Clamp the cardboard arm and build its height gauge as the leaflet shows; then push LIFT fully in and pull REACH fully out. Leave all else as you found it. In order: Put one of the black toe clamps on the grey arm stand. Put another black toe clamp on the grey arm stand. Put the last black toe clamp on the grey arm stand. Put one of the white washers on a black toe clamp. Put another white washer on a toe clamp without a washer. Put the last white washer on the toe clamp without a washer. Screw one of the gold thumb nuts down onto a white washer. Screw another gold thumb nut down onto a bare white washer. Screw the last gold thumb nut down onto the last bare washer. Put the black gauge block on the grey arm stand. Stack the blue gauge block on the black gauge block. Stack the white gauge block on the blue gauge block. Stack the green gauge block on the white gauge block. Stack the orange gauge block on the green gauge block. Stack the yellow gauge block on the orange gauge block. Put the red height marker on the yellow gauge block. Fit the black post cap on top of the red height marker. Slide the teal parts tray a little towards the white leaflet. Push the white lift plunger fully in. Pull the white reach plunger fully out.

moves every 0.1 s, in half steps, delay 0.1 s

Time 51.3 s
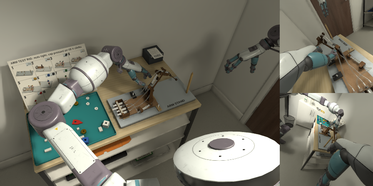C548 R650695476500600500400500500119t521486652i530630654m506630655e691638370 L497716470499600498410498456044t590397608i532330626m506336646e415669367

Lt494498500i499509510m500509508
Lt495518514i490545532m499555526
Lt484536519i489585535m500607503
Lt470550511i493600520m502613457
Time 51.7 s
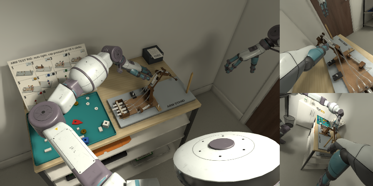C548 R650695476500600500400500500119t521486652i530630654m506630655e691638371 L497716470499600498410498456024t576379597i533337634m506333644e415669367

Lt461552495i498569504m503572444
Li500533496m502523461
Lt483520493m501504489
L500500500t493505497m500501493
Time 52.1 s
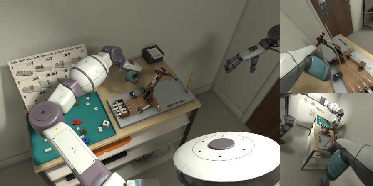C548 R650695476500600500400500500119t521486652i530630654m506630655e691638371 L497716470499600498410498456000t539438604i524432656m508445601e415669367

L496500498t498502499m500500494
L473504491501500498500t498502499i500502499
L447508482502500496500m500500498
L421512472502500496500t498501499i501504499e456510449
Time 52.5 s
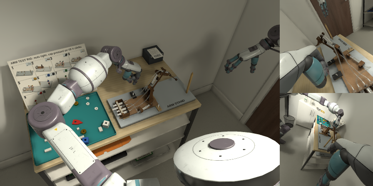C548 R650695476500600500400500500119t521486652i530630654m506630655e691638370 L495716469500600498410499456000t532444601i525436655m508446594e414669365

L406516466502498496500i501505499e451512441
L400516465502498494500i501504499e449516434
L400518465502500494500i500501500e454518433
L402514466503500497500e458514435
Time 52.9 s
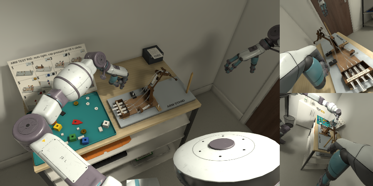C548 R650695475500600500400500500119t521486652i530630654m506630655e691638371 L476719462503600500410502456000t530445600i526441654m508446593e403673352

L400516465502498496500e462512439
L400514465502498496500e466512436
L399512467502498496500e471510440
L400516465502500496500e475508446
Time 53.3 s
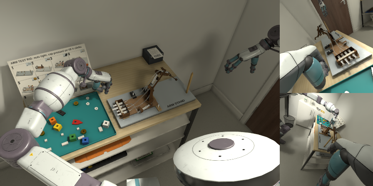C548 R650695476500600500400500500119t521486652i530630654m506630655e691638370 L454722455506600503411507455000t530445600i526440654m508446593e395675338

L402516466502500496500e477510445
L401514468502498496500e480508449
L400518465502498496500e482504454
L400516465502500496500
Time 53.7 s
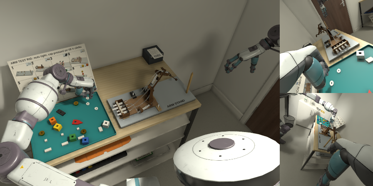C548 R650695476500600500400500500119t521486652i530630654m506630655e691638370 L432725447509599505412510454000t530445600i526440654m508446593e389678326

L402516466502500496500
L403518467502498496500
L407518468503498497500
L416518472
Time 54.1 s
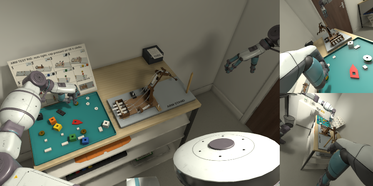C548 R650695476500600500400500500119t521486652i530630654m506630655e691638370 L411729440513599507412514454000t530446600i526440654m508446593e387679317

L428514475501500498500e496496488
L441514480501498498500
L450512484501498498500
L460512486
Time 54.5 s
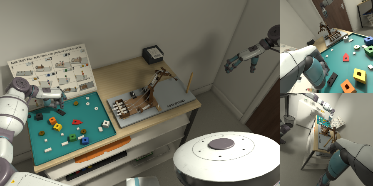C548 R650695476500600500400500500119t521486652i530630654m506630655e691638370 L394732435515599509413517454000t530446600i526440654m508446593e385680313

L468510489500500500500
L477506493
L485504494500500500500
L493502497
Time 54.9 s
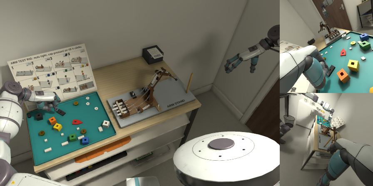C548 R650695476500600500400500500119t521486652i530630654m506630655e691638370 L387735432516598509413518453000t530446600i526440654m508446593e385681313

L496502498
hold
hold
hold
L497516501
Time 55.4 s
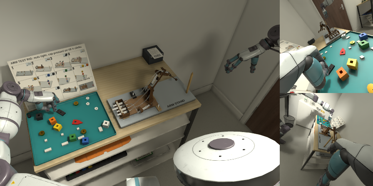C548 R650695476500600500400500500119t521486652i530630654m506630655e691638370 L386735431516598509413518453000t530446600i526440654m508446593e385681313

L497530501
L500530500
L500520500
L500516500
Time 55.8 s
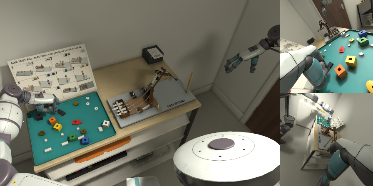C548 R650695476500600500400500500119t521486652i530630654m506630655e691638370 L386740432516598509413518453000t530446600i526440654m508446593e386682313

L502512501
L503508503
L503502508
L507500509
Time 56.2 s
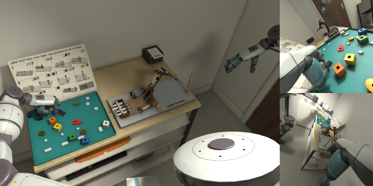C548 R650695476500600500400500500119t521486652i530630654m506630655e691638370 L386742432516598509413518453000t530446600i526440654m508446593e386683314

L507500509
L505500509
L503498508
L501492503
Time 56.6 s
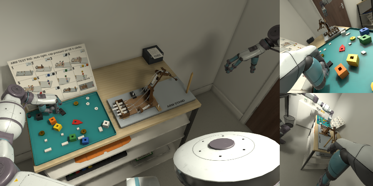C548 R650695476500600500400500500119t521486652i530630654m506630655e691638370 L387742434516598509413518454000t530446600i526440654m508446593e386683315

L498484499
L499476497
L501470498e499484493
L500464500
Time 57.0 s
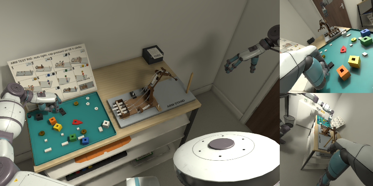C548 R650695476500600500400500500119t521486652i530630654m506630655e691638371 L387739434515598510413518453000t530446600i526440654m508446593e386683315

L501458503
L503462503
L501468503
L500482500500500500500
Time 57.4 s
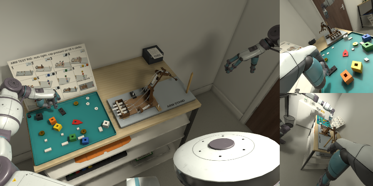C548 R650695476500600500400500500119t521486652i530630654m506630655e691638370 L388731434515598510413518453000t530446600i526440654m508446593e386680315

hold
hold
hold
Lt500499503i500497501
Lt498502521i497480504
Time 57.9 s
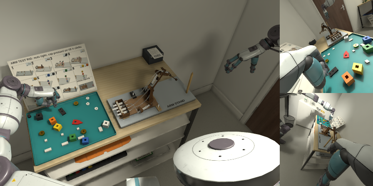C548 R650695476500600500400500500119t521486652i530630654m506630655e691638371 L388729434515598510413518453000t530446600i526440654m508446593e386679315

Lt496523546i496456504
Lt493551550i496444500
Lt494563530i498448495
Lt497543509i500467494
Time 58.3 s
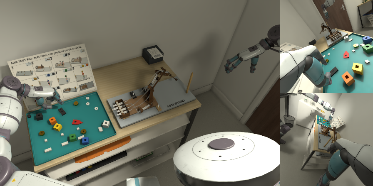C548 R650695476500600500400500500119t521486652i530630654m506630655e691638370 L388729434515598510413518453037t524478651i522393658m508446593e386679315

Lt499523498i500485496
Lt499509499
Lt499506499
hold
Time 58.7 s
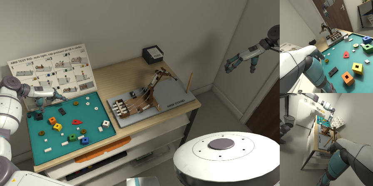C548 R650695476500600500400500500119t521486652i530630654m506630655e691638370 L388729434515598510413518453083t522512652i522371653m508446593e386679315

L502500501500494500500t500492501i500504501
L504500502500482500500t500488502i500507502
L504500500499472502500t500486501i500509501
L505500498499466502500t500488500i500510501
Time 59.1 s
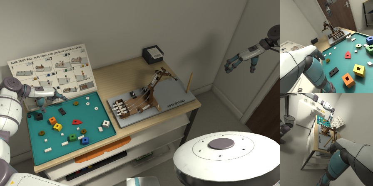C548 R650695476500600500400500500119t521486652i530630654m506630655e691638370 L388729435514598510418518446073t522504653i522376654m508446593e385679313

L505502498499464502500t500490500i500510500
L505502498499462502500t500491500i500510500
L506502500499462502500t500492498i500511500
L506502500499464502500t501490491i500511495
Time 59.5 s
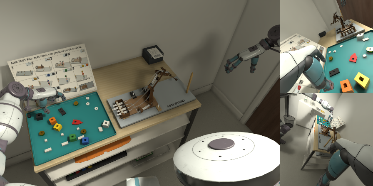C548 R650695476500600500400500500119t521486652i530630654m506630655e691638370 L389729435510599512436515425053t522491653i522390655m508446593e383678302

L505502498500464500500t502489485i501511489
L505502498500464500500t502490482i502510484
L504504500499464502500t501494487i502509485
L506504500499464502500t500493494i502509491
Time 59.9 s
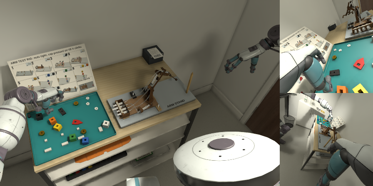C548 R650695475500600500400500500119t521486652i530630654m506630655e691638371 L390729435506599513458514410031t524477637i523405641m508446593e382677294

L504504500499464502500t500494498i501504496
L504504500499464502500t500497500i500503500
L504502500499464502500i500502500
L506502500499464502500
